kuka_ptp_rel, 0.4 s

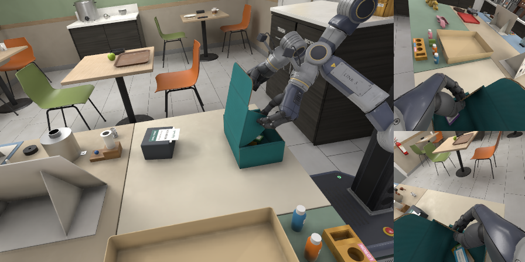R joints 5 34 -38 102 -15 -102 129, 562 -106 963, 67 36 -65, 16 -92 -35, 0, tips 14 37 124, 25 50 126, 6 53 125, -10 42 56, -22 42 51. L joints 18 44 -59 101 -1 -104 142, 564 100 963, 66 -37 -65, -18 -92 34, 0, tips 15 -39 124, 24 -53 125, 8 -55 125, -10 -43 56, -22 -42 51. Torso joints 571. Base. Camera 815 682 1363, -6 -82 -57, -98 15 -11

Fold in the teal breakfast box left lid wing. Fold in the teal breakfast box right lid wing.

R: PTP_REL {A1 3.34, A2 -8.82, A3 -3.82, A4 3.04, A5 -2.99, A6 4.33, A7 1.36}
L: PTP_REL {A1 4.88, A2 -8.19, A3 -5.47, A4 3.15, A5 -4.49, A6 3.34, A7 0.85}
L: GRIP(0.3)
L: SET_index({index_x -0.4, index_y -0.2, index_z 0.1})
L: SET_middle({middle_x -0.5, middle_y 1.2, middle_z -0.3})
SET_torso({t1 1.9})
